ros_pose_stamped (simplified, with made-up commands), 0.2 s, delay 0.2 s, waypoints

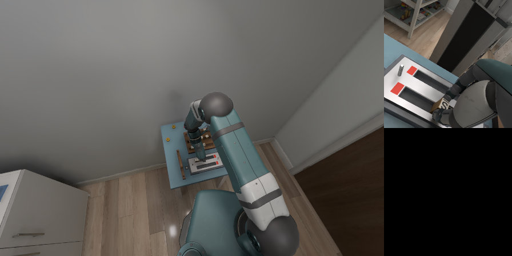R 377 216 44, 11 -16 -98, -92 -39 -4, 4, tips 17 34 124, 16 62 126, 6 45 62. Base. Head 14 56. Camera 9 191 899, 54 14 -83, 25 -97 0
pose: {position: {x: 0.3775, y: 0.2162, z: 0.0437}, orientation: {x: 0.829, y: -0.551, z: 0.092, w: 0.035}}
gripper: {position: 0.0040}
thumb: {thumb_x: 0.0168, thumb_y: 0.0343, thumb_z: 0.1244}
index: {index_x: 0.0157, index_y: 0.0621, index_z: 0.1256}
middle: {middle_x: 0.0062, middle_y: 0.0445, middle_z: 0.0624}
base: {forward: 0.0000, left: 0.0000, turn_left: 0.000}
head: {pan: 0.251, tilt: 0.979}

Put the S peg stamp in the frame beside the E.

pose: {position: {x: 0.3775, y: 0.2161, z: 0.0437}, orientation: {x: 0.829, y: -0.551, z: 0.092, w: 0.035}}
gripper: {position: 0.0166}
thumb: {thumb_x: 0.0167, thumb_y: 0.0221, thumb_z: 0.1247}
index: {index_x: 0.0156, index_y: 0.0734, index_z: 0.1259}
middle: {middle_x: 0.0062, middle_y: 0.0445, middle_z: 0.0645}
head: {pan: 0.262, tilt: 0.980}
